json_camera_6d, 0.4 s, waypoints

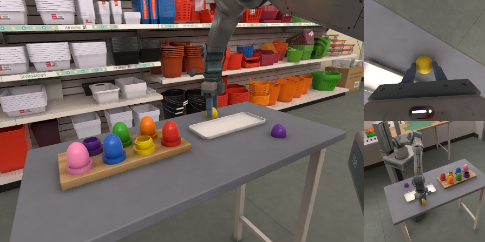R 120 -41 878, 4 93 36, 46 -34 82, 44. Base. Camera 304, -4 -93 -36
{"arm": {"position": [0.120, -0.041, 0.878], "rotation": [-0.886, -0.137, 0.443, 0.462, -0.338, 0.820], "gripper": 0.044}, "base": [0.000, 0.000, 0.000]}

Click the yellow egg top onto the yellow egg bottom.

{"arm": {"position": [0.120, -0.048, 0.875], "rotation": [-0.886, -0.134, 0.443, 0.461, -0.339, 0.820], "gripper": 0.040}, "base": [0.000, 0.000, -0.001]}
